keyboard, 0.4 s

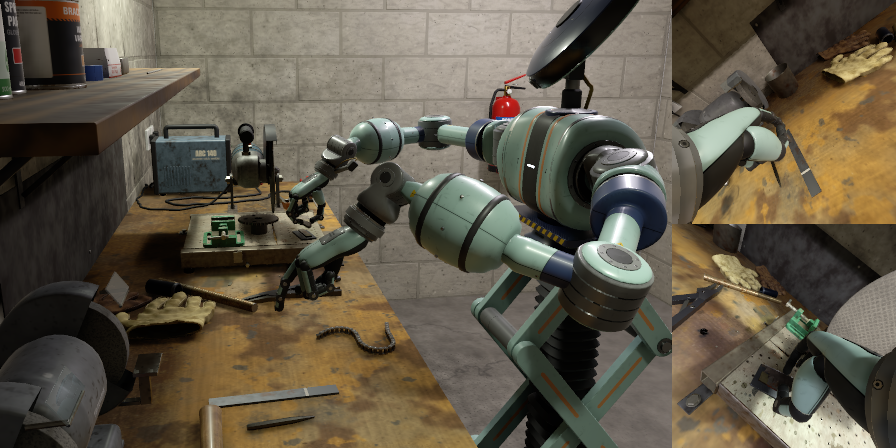R -78 436 1618, 0 100 -3, -94 -2 -35, 8, tips 17 30 108, 19 61 109, 7 45 62, -10 43 56. L -24 382 931, -2 100 -1, 99 2 17, 0, tips 33 -78 95, 28 -109 121, 5 -40 64, -10 -37 59. Camera 1380, 0 26 97, 100 0 0

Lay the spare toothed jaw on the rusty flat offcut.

R> d1 f16 s2 k7 q1 l3 x8
